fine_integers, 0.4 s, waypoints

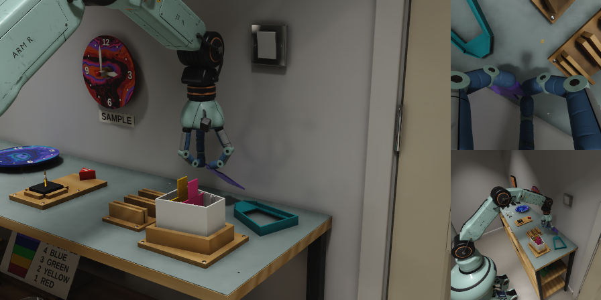R 597 -68 100, 0 0 -100, -3 100 0, 17, tips 0 -22 133, 3 2 130, -20 13 133. Base. Camera -447 -603 472, 87 40 -27, 42 -91 -1
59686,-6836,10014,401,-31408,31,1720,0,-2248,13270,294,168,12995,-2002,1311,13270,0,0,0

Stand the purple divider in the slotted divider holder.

59984,-6589,11132,-9,-31626,-75,275,0,-1892,13113,342,137,13054,-1603,711,12971,-2,-2,0
